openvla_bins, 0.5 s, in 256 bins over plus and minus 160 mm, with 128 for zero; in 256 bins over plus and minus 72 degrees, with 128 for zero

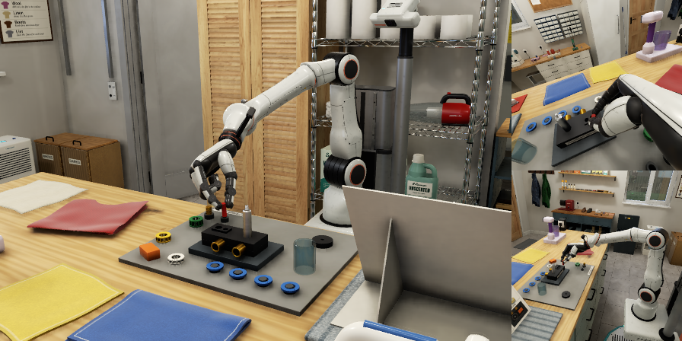R -84 81 1320, 30 85 -43, -92 13 -38, 0, tips 21 53 177, 23 81 178, 9 65 89, -14 61 80, -31 60 72. Base. Camera 578, -2 -96 -29

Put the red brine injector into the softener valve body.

131 144 101 128 128 128 0 128 128 128 128 128 128 128 128 128 128 128 128 128 128 128 128 128 128
